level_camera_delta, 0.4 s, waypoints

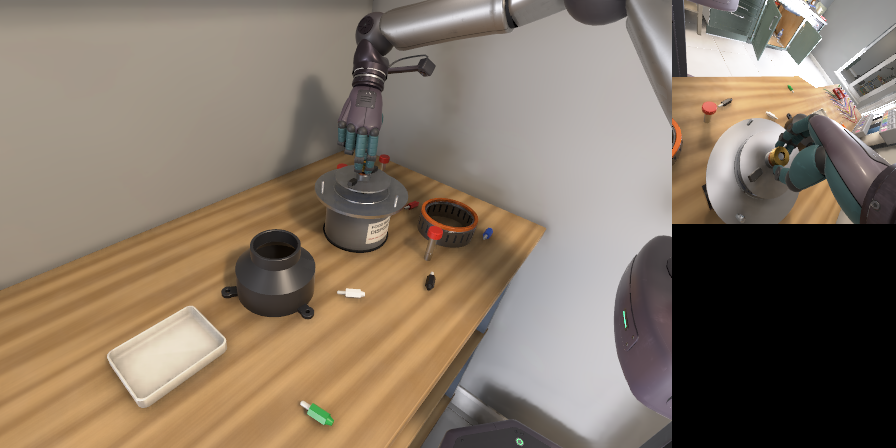R 81 315 645, 0 100 1, -15 1 -99, 20, tips 13 28 124, 25 64 125, 6 62 125, -10 40 63, -21 39 57. Base. Camera 483, 5 58 81, 100 -8 0

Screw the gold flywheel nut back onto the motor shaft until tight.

R501500500499612501485t506519494i498490497m500492497r500500496l500500497 B500500500
